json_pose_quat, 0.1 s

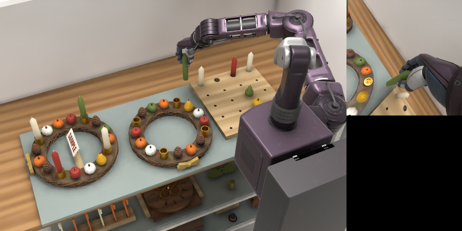R 594 5 1079, 1 0 -100, 94 34 1, 14, tips 13 25 104, 20 52 105, 5 53 105, -9 35 47, -18 35 43. Base. Camera -514 516 2074, 64 -27 -72, -40 -92 -1
{"arm": {"position": [0.594, 0.005, 1.079], "rotation": [0.003, 0.575, 0.818, 0.002], "gripper": 0.014, "thumb": [0.013, 0.025, 0.104], "index": [0.020, 0.052, 0.105], "middle": [0.005, 0.053, 0.105], "ring": [-0.009, 0.035, 0.047], "little": [-0.018, 0.035, 0.043]}, "base": [0.000, 0.000, 0.000]}

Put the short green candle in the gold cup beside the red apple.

{"arm": {"position": [0.578, 0.058, 1.079], "rotation": [0.002, 0.564, 0.826, 0.002], "gripper": 0.000, "thumb": [0.014, 0.037, 0.100], "index": [0.019, 0.046, 0.104], "middle": [0.005, 0.047, 0.103], "ring": [-0.009, 0.036, 0.047], "little": [-0.018, 0.035, 0.042]}}
